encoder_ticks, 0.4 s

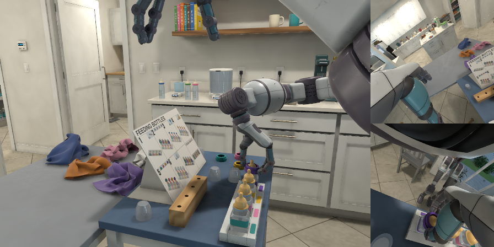R joints 92 51 -75 107 103 -101 -111, 579 -224 117, 16 -1 -99, -96 22 -15, 47, tips 21 22 153, 30 89 155, 5 89 155. L joints 121 46 -56 104 72 -104 49, 715 213 567, 0 0 -100, -100 0 0, 119, tips 22 14 152, 30 -130 154, 6 -130 154. Torso joints 465. Base. Camera 529 785 535, 29 -93 -25, -96 -29 -2
3095,2628,1198,3263,3215,897,783,47,21,22,153,30,89,155,5,89,155,3420,2575,1409,3230,2863,860,2606,119,22,14,152,30,-130,154,6,-130,154,465,0,0,2048

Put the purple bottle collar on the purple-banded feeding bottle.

3095,2602,1194,3204,3256,859,770,32,22,41,150,29,76,152,6,83,153,3420,2574,1409,3230,2863,860,2606,119,22,14,152,30,-130,154,6,-130,154,465,0,0,2048
